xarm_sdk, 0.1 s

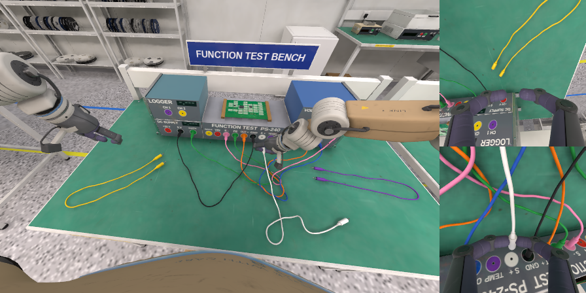R 500 -132 894, 43 23 -87, -1 97 25, 7, tips 0 -12 129, 0 11 130. L 367 373 1042, 29 -3 -96, 10 99 0, 19, tips 0 18 130, 0 -17 130. Base. Camera 97 9 1383, 64 6 -77, 10 -99 0
right.set_servo_cartesian([499.7, -132.3, 894.3, 163.7, 24.8, 173.7])
right.set_gripper_position(45)
right.move_thumb(0.0, -12.1, 129.4)
right.move_index(0.0, 11.3, 130.3)
left.set_servo_cartesian([367.5, 372.8, 1042.5, -179.8, 17.0, 174.2])
left.set_gripper_position(126)
left.move_thumb(0.0, 18.2, 129.9)
left.move_index(0.0, -17.1, 130.4)
base.move(0.0, 0.0, 0.0)

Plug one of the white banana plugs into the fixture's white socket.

right.set_servo_cartesian([499.9, -131.8, 894.0, 163.6, 25.0, 173.6])
right.set_gripper_position(0)
right.move_thumb(0.0, -4.1, 124.4)
right.move_index(0.0, -4.8, 120.3)
left.set_servo_cartesian([367.6, 372.6, 1042.4, -179.8, 16.9, 174.2])
left.set_gripper_position(125)
left.move_thumb(0.0, 17.9, 129.7)
left.move_index(0.0, -17.3, 130.6)
